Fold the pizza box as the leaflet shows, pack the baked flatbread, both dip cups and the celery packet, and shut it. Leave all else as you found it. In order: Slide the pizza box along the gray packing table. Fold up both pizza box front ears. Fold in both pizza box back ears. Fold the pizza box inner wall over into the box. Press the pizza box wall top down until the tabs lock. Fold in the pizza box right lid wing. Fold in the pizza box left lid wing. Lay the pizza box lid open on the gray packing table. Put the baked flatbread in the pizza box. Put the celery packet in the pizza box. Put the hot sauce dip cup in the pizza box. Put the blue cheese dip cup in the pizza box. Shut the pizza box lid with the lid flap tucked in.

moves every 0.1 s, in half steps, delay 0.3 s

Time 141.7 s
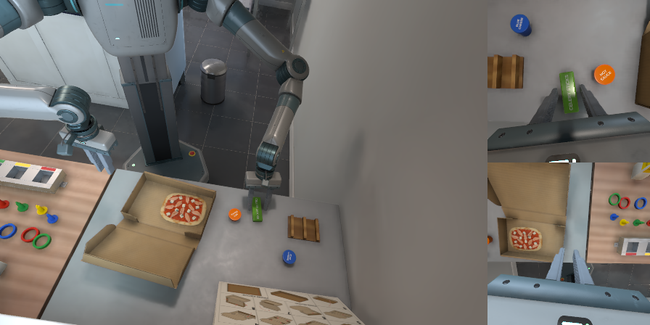C553 R413679363500600500403500524022e329600360 L543735363501595469400500496052e563636460

hold
L499498502500500500497
hold
L499498502500500500497
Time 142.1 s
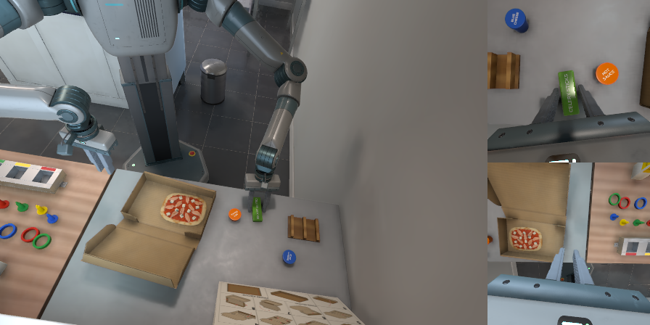C553 R413679363500600500403500524022e329600360 L543738363501595469400500496049e562638460

hold
L499498502498500499497
hold
L499498502500500500497
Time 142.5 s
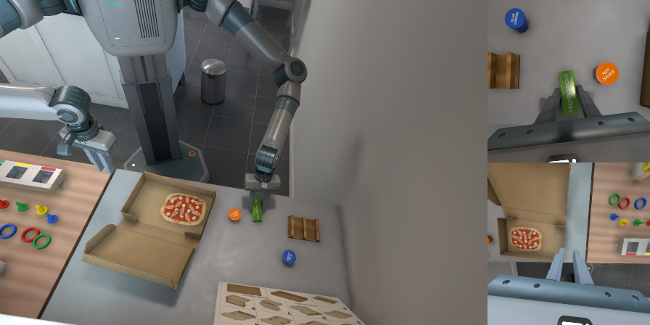C553 R413679363500600500403500524022e329600360 L543738363501595470400500496043e562638460

hold
L499496502500500500497
hold
hold
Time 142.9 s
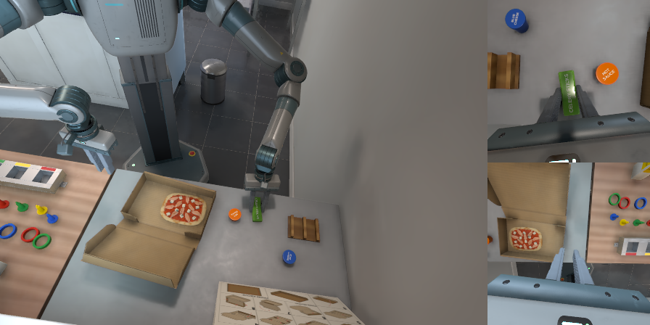C553 R413679363500600500403500524022e329600360 L543738363501595469400500496038e562639460

hold
L499496502
L499484502
L499466502
L499438502e517464498
L499420502e520458500
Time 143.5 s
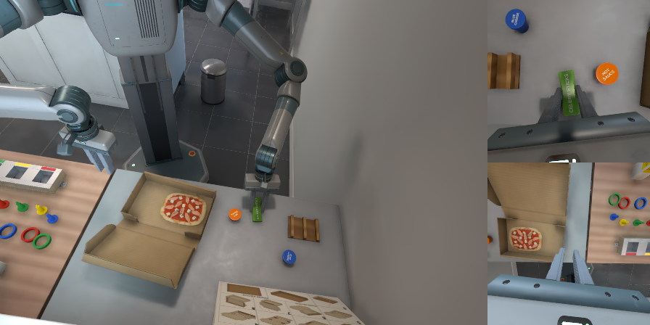C553 R413679363500600500403500524022e329600360 L543738363501595469400500496035e562638460

L500422503
L499438502
L500464503
L497480500
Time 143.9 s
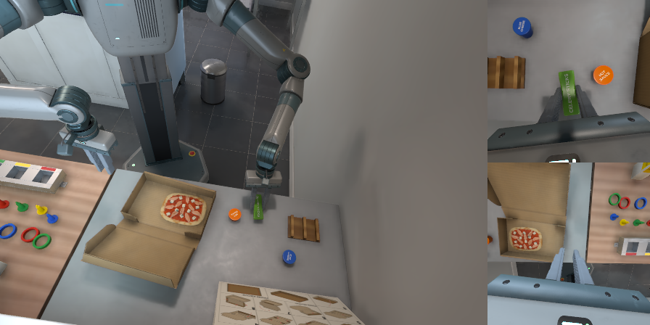C553 R413679363500600500403500524022e329600360 L543730363501595469400500496035e564634461

hold
hold
hold
L486492502
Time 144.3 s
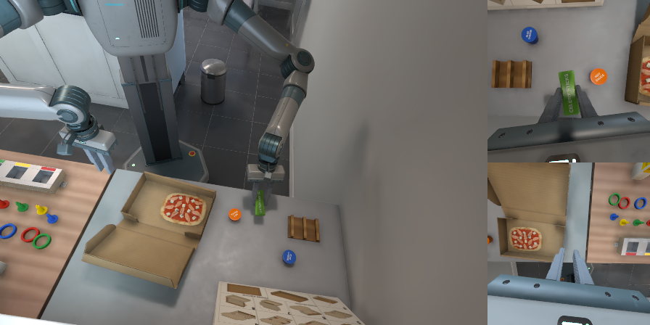C553 R413679363500600500403500524022e329600360 L543722363501595469400500496035e566630462

L468488503500502500500
L435482502500504500500
L405482504500506500500
L377484505500508500500
L358490506500510500500e469518453
